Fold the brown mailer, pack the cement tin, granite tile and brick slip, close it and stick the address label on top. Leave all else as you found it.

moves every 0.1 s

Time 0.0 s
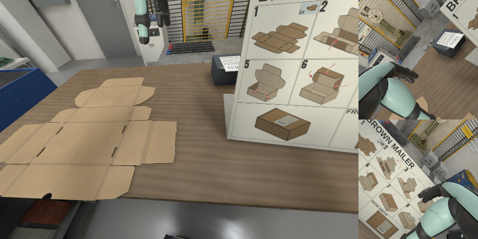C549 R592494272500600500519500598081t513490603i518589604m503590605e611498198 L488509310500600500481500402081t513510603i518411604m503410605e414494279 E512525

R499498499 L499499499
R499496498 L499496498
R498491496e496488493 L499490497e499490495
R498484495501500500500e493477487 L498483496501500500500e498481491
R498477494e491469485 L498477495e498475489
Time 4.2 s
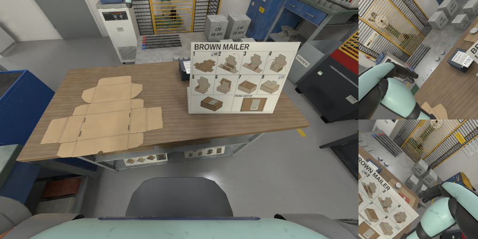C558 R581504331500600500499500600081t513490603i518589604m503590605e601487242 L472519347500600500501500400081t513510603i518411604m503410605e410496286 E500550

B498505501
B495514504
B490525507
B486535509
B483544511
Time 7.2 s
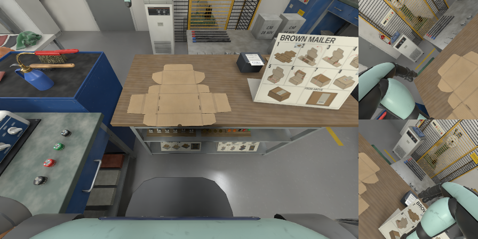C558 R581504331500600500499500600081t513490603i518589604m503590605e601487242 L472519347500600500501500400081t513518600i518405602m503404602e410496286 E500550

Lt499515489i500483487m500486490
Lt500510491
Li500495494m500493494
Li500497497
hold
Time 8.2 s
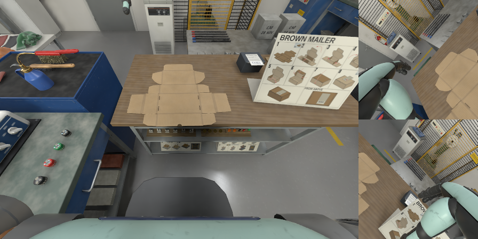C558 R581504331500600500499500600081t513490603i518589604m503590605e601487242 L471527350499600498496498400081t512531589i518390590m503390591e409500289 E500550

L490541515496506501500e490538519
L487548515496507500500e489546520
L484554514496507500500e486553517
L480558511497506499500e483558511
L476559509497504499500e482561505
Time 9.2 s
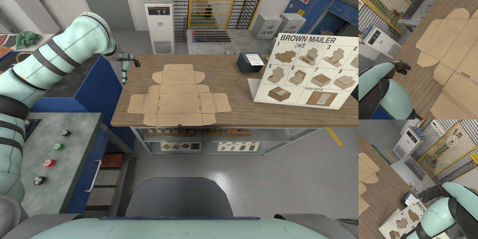C558 R581504331500600500499500600081t513490603i518589604m503590605e601487241 L446586359499599487483487402081t512531589i518390590m503390591e392556292 E500550

L478529495e492527487
L485519495500498501500e495518491
L492508497500499501500e498509495
L497502498
L500499499
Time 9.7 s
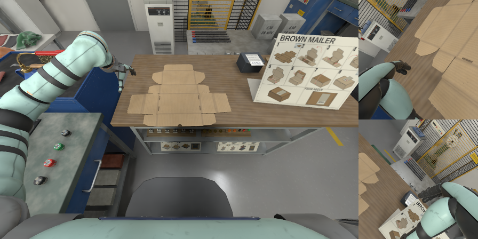C558 R581504331500600500499500600081t513490603i518589604m503590605e601487242 L440593358498599486485486402081t512531589i518390590m503390591e388564288 E500550

hold
hold
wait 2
L500497498
hold
L499497498
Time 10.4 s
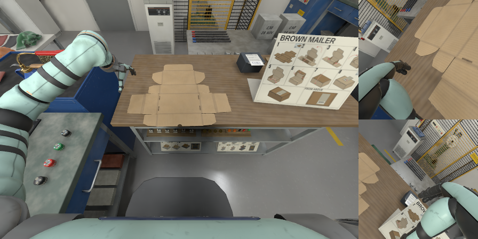C558 R581504331500600500499500600081t513490603i518589604m503590605e601487242 L441593357498599486485486402081t512531589i518390590m503390591e388564288 E500550

hold
L500499499
hold
Rt500498500i500502499m500501500
Rt500493497i500509496m500505498 L500498499
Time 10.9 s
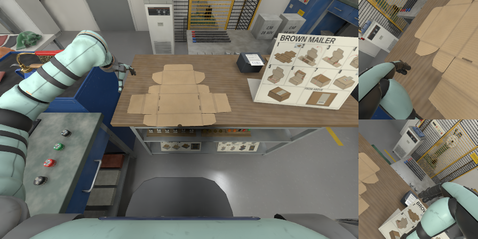C558 R581504331500600500499500600081t512488603i518589604m503590605e601487242 L440593357498599486485486402081t512531589i518390590m503390591e388564288 E500550

Rt500486492i500516490m500513492
Rt499483488i500517488m500514490
Rt500486489i500514489m500514489
Rm500510492
hold
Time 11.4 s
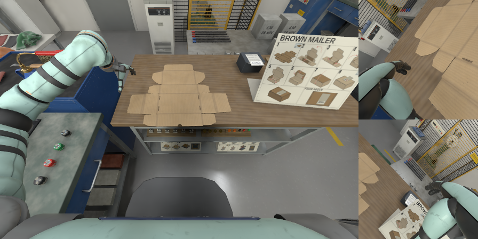C558 R581504331500600500499500600081t513470590i518610591m503609592e601487242 L440593357498599486485486402081t512531589i518390590m503390591e388564288 E500550

hold
Ri500500499
R502498498
R509497496502501502500
R519496494505502505500
R530496492507503507500
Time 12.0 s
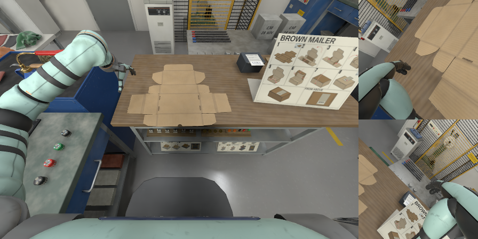C558 R586503330497600503501497600081t513469589i518610590m503610591e605490240 L441593357498599486485486402081t512531589i518390590m503390591e389564288 E500550

R538500492508504509500
R540506494509503512500e533533491
R536513499509501514500e535542496
R526520507509499516500e535551506
R510526516509495516500e530556518
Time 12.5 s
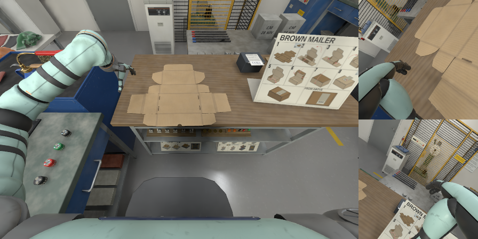C558 R603508331472594521507481598081t513469589i518610589m503611591e624512238 L440592357498599486485486402081t512531589i518390590m503390591e388564288 E500550

R489529526509491515500e522558531
R468538533504489512500e512557545
R452564536491490502500e500550556
R444585531480493491500e489539559
R440584521479494483500e482528555
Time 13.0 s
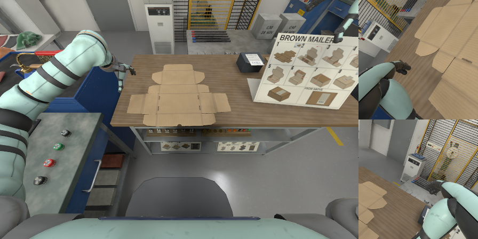C558 R585539347460591507493489599081t513469589i518610589m503611591e627540262 L440593357498599486485486402081t512531589i518390590m503390591e388564288 E500550

R440570512484493479500
R445554505489493478500
R453539501494494480500
R462527499498495484500
R474516498500496488500
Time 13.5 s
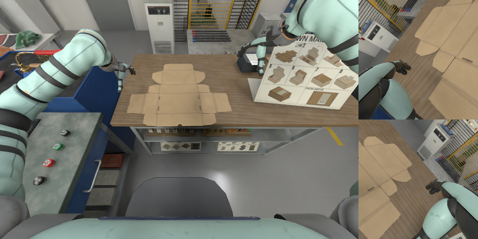C558 R558568350496599486482513597081t513469589i518610589m503611591e615546284 L440592357498599486485486402081t512531589i518390590m503390591e388564287 E500550

R486508498500497493500
hold
R500499499
hold
hold
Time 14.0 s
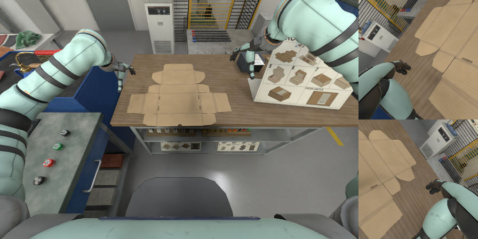C558 R555570350503599486480514597081t513469589i518610589m503611591e612546287 L440592357498599486485486402081t512531589i518390590m503390591e388564287 E500550

hold
hold
R500497498
hold
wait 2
R500513504t500503503i500498502m500498502 L500504501t501497503i500502502m500502502
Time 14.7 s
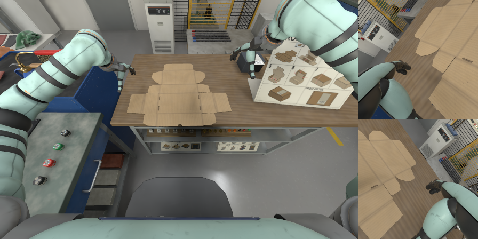C558 R555570350503599486480514597081t513469589i518610589m503611591e612546287 L440592357498599486485486402081t512531589i518390590m503390591e388564287 E500550

R500527510t500506504i500496503m500498501 L500510502t500494504i500505503m500502501
R500532512t500501501i500498502m500498502 L500513503t500499501i500503502m500502501
R500532512t500505504i500494505m500494505 L500513503t500495504i500505504m500506505
R499532511t500508506i500490507m500489508 L500512503t500492507i500509507m500510509
R499532511t500509507i500496503m500498501 L500511503t500493506i500503502m500501501
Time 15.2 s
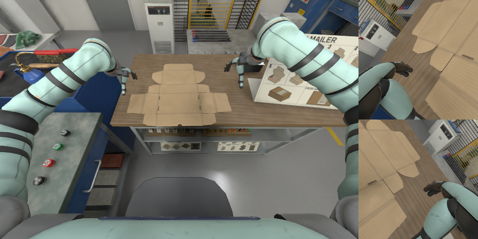C558 R555587357503599485480515597081t513475595i518603596m503604597e610556289 L440599359498599486485486402081t513524595i518397596m503396597e390568287 E500550

R500532511t500516507i500489504m500495501 L500511502t500503498i500502501m500501501
R500532511t500497498i500497502m500496503 L500512502t500501499i500505503m500505503
R499532512t500498499i500493505m500490507 L500513503t500495503i500511507m500512508
R499530511t500502502i500494505m500491507 L500511503t500491505i500511507m500512507
R500517506t500508505i500495504m500496503 L500506501t500491505i500505503m500506503
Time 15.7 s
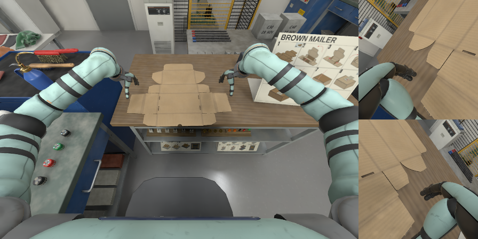C558 R554606364503599485480515597081t513482599i518593602m503594603e605567290 L440607361498599486485486402081t513518599i518407602m503406604e391572287 E500550

R500504501t500508504i500496502m500497501 Lt500493504i500504502m500504502
Rt500510503i500490504m500493502 L500498498t500495501i500508502m500504500
R500498498t501500500i500498501m500498501 Lt500484503i500512504m500509502
R500500499t500504501i500499500 L500501500t500499500i500498499m500500501
R500512501t500498500i500503499m500501500 L499513501m500498500
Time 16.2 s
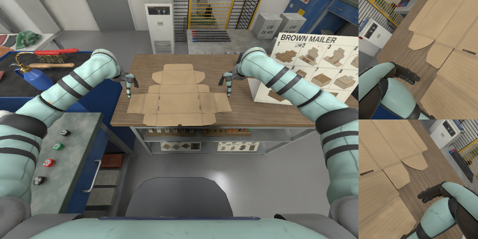C558 R555608364503599486480514597081t513491603i518587605m503589605e605568290 L440608362498599486485486402076t513505604i518418606m503414606e392572287 E500550

R499524502 L499524502t500506499m500496499
R499522501 L500521501
R500514499 L500514499
R500510498t500499500 L500510498
R500508498 L500508499
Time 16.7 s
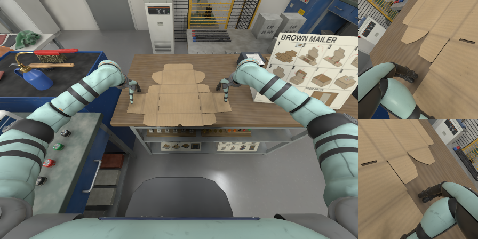C558 R554618365503599486480514597081t513490603i518589604m503589605e603573289 L440618362498599486485486402081t513511603i518411604m503410605e393577286 E500550

R500504499 L500505499
R500503499
hold
R500502500 Lm500501501
R500502499 L500503499
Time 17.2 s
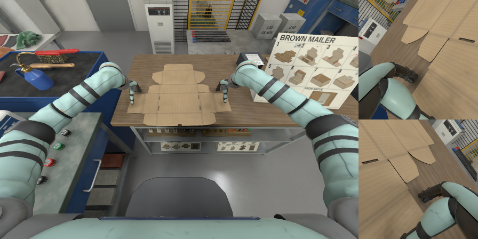C558 R554619366502599487480513597081t513489603i518589604m503590605e603574290 L440619363498599488485488402081t512511603i518411604m503410604e393578286 E500550

R501501494499500499500 L500502494
R501500487 L500501487
R501499477499501500500m500497502 L500500479m501503502
R500499468 L500500472498501500500
R500499463498501500500m500495502 L500500469498502500500m501507502
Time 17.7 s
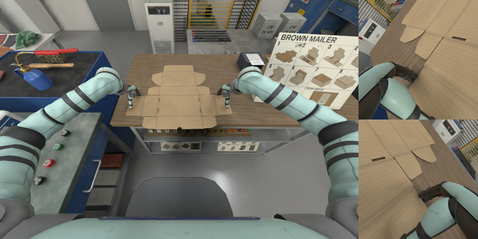C558 R554619354503599488481512597081t513490603i518590604m503592605e609574284 L440619353498599488484488402081t512511603i517410604m503406605e389578281 E500550

R501500462498502500500m501495501 L500501468m501508502
R501500464 L500501469498501500500
R500500466498501500500 L500501471498502500500m501507502
R500500473498501500500m500496500 L500501477i501501500
R500500482 L500501483m500507501
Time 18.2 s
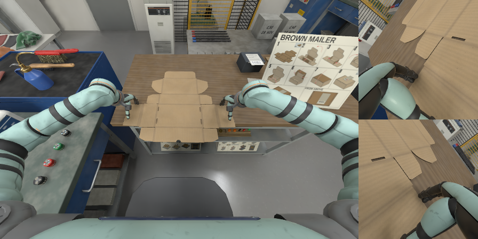C558 R555619338502599488484513598081t513490603i518589604m504589605e617572276 L441619340498599488482488402081t512511603i518411604m504410606e382577273 E500550

R500500490 L500501490
hold
Rm500498501
Rm500499501 Li499501500
R500498499 L499499498i499503501
R500489501i500501500m500499500 L499491500i499504501
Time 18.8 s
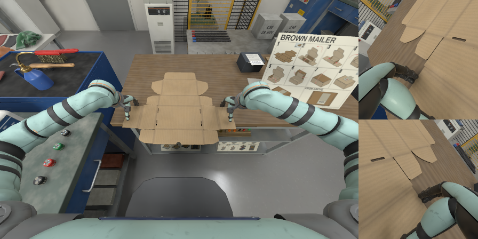C558 R555618337502599487484513598081t513489603i518589604m504589606e618572275 L441618338498599488482487402081t512511603i518413604m504412606e381577272 E500550

R497481501500500500500t500502501i500499501m500500499 L500481503499500499500t500497501i500505502m500507500
R479485495502498500500t500505502i500497501m500499500 L501481506500502493500i500501501m500501499
R460494487503496501500t500516504i500490503m500496501 L501486507501505487500t500495501i500501500m500500499e497503493
R452499484503496501500t500503501i500497501m500496500 L500489508502506484500
R451499484503496501500t500505501i500495501m500498500 L500489509502506484500t500495501i500502500m500503500
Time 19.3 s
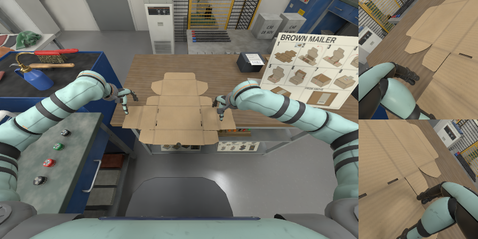C558 R540614333502600490479510597072t513499606i518583606m504585606e611573281 L442611342513598488474492404077t513506604i517417605m504416605e379576271 E500550

R451499484503495501500t500517502i500488502m500495500 L500490510502506484500t500494501i500502501m500502500
R452500484504495501500t500500499i500501499m500497500 L501490510502506483500t500485501i500509501m500505500
R452500484504495501500i500506498m500496499e465519517 L502490510503506483500t500496500i500504500
R453499484503495501500i500507497m500496499 L501490509503505484500t500498499m500505500
R455500484503496501500t500498499i500499498m500496500 L501490509502505484500t500501499i500501499m500504500
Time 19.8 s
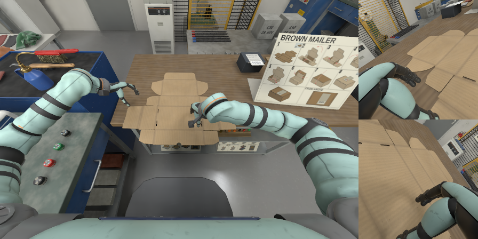C558 R514614325502600497470503595067t513500605i517579607m504579605e593582292 L443606348541590489463506407062t513497605i517423606m504422605e380580268 E500550

R461503486503496502500t500502499m500497500 L502491509502506483500t500497500i500503500m500505500
R477508491i500499499 L502490510503506483500i500504500m500504500
R493512496502499500500t500503500i500499500m500498500 L502490510503506484500t500495500i500504500m500505500
R501510498507500500500t500513500i500492500m500495500 L503490509502506484500m500505500
R502506497511500500500t500501500i500499500m500499500 L504490509502505484500t500497500i500504500m500505500
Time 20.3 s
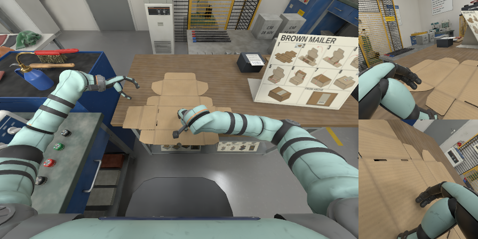C558 R503619321501600504467496594057t513505605i517574606m504575605e584588293 L444600354566573486457523413051t513492605i517428605m504429605e386587271 E500550

R501502495515500500500i500502500m500501500 L503491510503505484500t500496500i500504500m500505500
R501502495517500500500t500495500 L502491510503506484500t500496500i500504500m500505500
R501502495518500500500t500495500 L503490510502506484500t500496500i500504500m500505500
R501502495518500500500 L503491510502506484500t500496500i500505500m500505500
R502502496518500500500 L503491510502505484500t500496500i500505500m500504500
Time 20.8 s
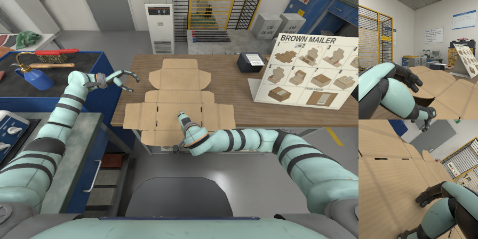C558 R502620320501594535467468589060t513502605i517576606m504575605e585594288 L446595360584550480457540419039t513487605i517434606m504437605e397591279 E500550

R502502496518500500500e501504496 L503490510502505484500t500496500i500505500m500505500e526500521
R501502496518500500500e500503497 L503491510502506485500t500496500i500505500m500504500e530497524
R501503497518500500500t500508500i500496500m500497500e499504497 L504492509502505486500t500496500i500506500e528493524
R501504497518500499500t500516500i500492500m500495500 L504495505501503491500t500495500
R501503497517500499500t501520499i500489500m500494500 Lt500494499i500504499m500502499
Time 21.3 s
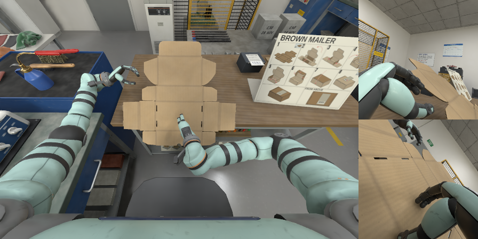C558 R502622319501577564467440573053t513507605i517572606m504573605e584598285 L447591365592528473462553425026t513481605i517442606m504442605e409590289 E500550

R501502498511500500500t500512500i500494500m500497500 Lt501485496i500510497m500506498
Rt500501500i500499500m500501500 Lt500499500i501500500m499500500
Rt499487500i500507500m500503500 Li500497501m500498501
R501499501t499481499i500511499m500505500 Lm500497501
Rt500481499i500511499
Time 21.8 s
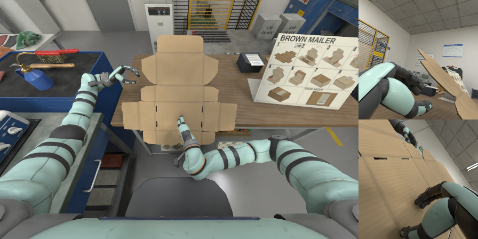C558 R503622319501571571467433567051t512508605i517572606m504573605e584599284 L447591365592528473462553424021t513477604i518443605m504443605e409590289 E500550

Rt500486498i500506499
R501499499i500501500m500502500
Ri500498500
R501499500t500501500
Rt500504501 L501497498501500500500
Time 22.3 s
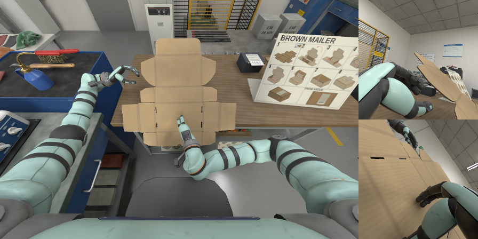C558 R503622319501571571467434567069t512495603i517576605m504576605e584599284 L447591365592528473462553424023t513478604i517443605m504443605e409590289 E500550

Rt500506501
Rt500506501
Rt501506501
Rt501505501
Rt501505500m499500500
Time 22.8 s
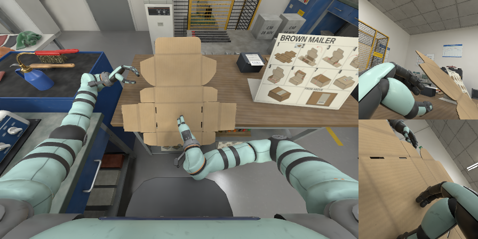C558 R503622319501571571467434567062t513501604i517576605m504576605e584599284 L447591365592528473462554425023t513478604i517443605m504443605e409590289 E500550

Rt500505500
hold
L502498499
hold
Rt500503501
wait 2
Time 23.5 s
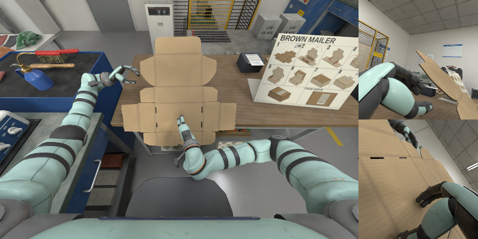C558 R503622319501571571467434567059t513504605i517576605m503576605e584599284 L447591365592528473462554425023t513478604i517443605m504443605e409590289 E500550

Rt500502500 L512499499500501499500e511504502
Rm501500500 L528498499500502497500e524511503
L539498499500502496500e531513502
Rt500501500 L542498499500501496500
L541498498500501496500
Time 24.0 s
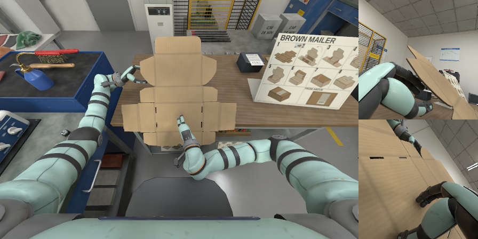C558 R503622319501571571467433567059t513504605i517576605m504576605e584599284 L462590365593523471463556426023t513478604i517443605m504443605e420595290 E500550

R500500500 L540498498500501495500
R500499501495500500500 L529495497504502495500
R500498502488500499500 L513491495510503497500
R500498503484500499500t499500500m500500501 L503492495513503499500
R500498503483501499500e500495505 L500495496514503501500
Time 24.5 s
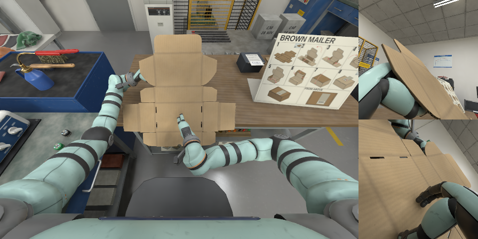C558 R503621320502580560467444576059t513504605i517576605m504576604e584598285 L474588364593521469464567435023t513478604i517443605m504443605e428596291 E500550

R500499504483501499500t500499500i501500501 L499498497515504503500
R500501505484500500500 L499499498515505506500i501500500
R501502504484500500500m499501502 L499500497514505508500
R501503504484500500500t500499500 L500501496514505509500i501501500
R500503504484500500500i501501500e499493507 L500502496514506509500
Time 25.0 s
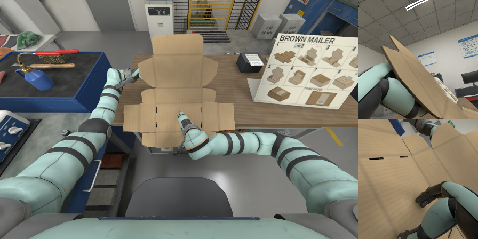C558 R502620321502594535467467588059t513504605i517575606m504575605e584596287 L474589362587539470451577459023t513478604i518443605m504443605e428590296 E500550

R501503504483501499500e498492508 L499502495514506509500
R501503504483501499500e497493507 L499502493514505510500
R501503503483500500500e498493507 L500503490514504510500
R501503502482500500500i500502500 L500506488515503509500
R501503503481500500500 L500508487515502508500
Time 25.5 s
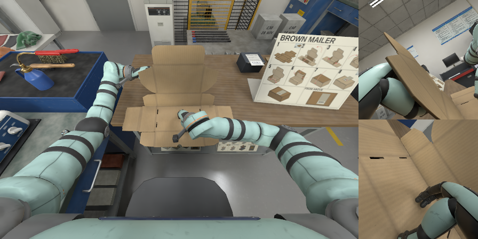C558 R503620321502600507467494594060t512503605i518576606m503575605e583592291 L473593358575562477434574485023t513478604i518444605m504443605e426590295 E500550

R501504501486500500500m500502501 L500506490511502505500
R501504499493500499500 L500502495505501502500
hold
Ri499499500 L501499499
hold
hold
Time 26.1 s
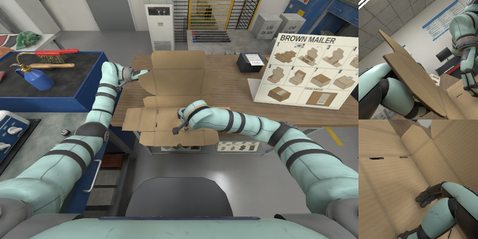C558 R503619322502600496466505594060t512503605i518577605m503575605e582590293 L473595356572568482431572493023t513478604i518443605m504443605e425593293 E500550

L500500494504500502500
Ri499499500 L500501485510499506500
Rm500503502 L501503480512499509500i500501499
Ri499498500 L501505479511499510500
L502508481508500512500
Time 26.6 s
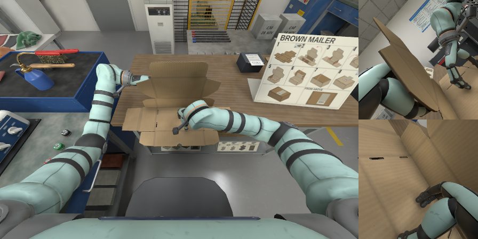C558 R503619322502600496467505594060t512503605i517576605m503575605e582590293 L473597348561579497421561503023t513478604i518443605m504443605e422600286 E500550

L502512483503500514500
L503513486501500515500
L504513488501501516500i501500501
L503510491500501512500e499500499
hold
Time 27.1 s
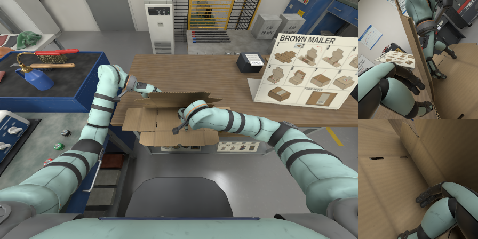C558 R503620322502600496467505594060t512503605i517575605m504575605e582590293 L474604342540592498408540505023t513478604i518443605m504443605e419602283 E500550

Rm500503502 L500496502500500496500
Ri501500500 L498488508499500488500
L497483513499500483500
Rm500504502 L497483516499500482500i499500500
L499486517495500485500
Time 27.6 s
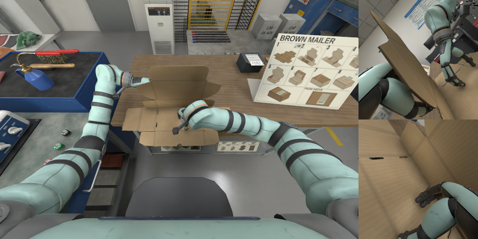C558 R503619322502600496467505594060t512503605i518575605m504575605e582590293 L473598348561579496421561503023t513478604i518443605m504443605e421601285 E500550

Rm499504501 L501490518489500490500
Ri500501500 L502495518486498493500i500499500
L501501516484496494500
L500505514484495495500
L499508513484494496500
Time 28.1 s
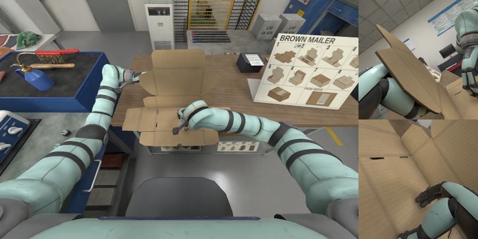C558 R503620322502600496467505594060t512503605i518575605m503576605e582590293 L473598356572567479430569480023t513478604i517443605m504443605e424594292 E500550

L497512512484493496500
Ri500501500 L495514510484493496500
Rm500504502 L493515508483493496500
L492515507484493496500
L494511505489494497500
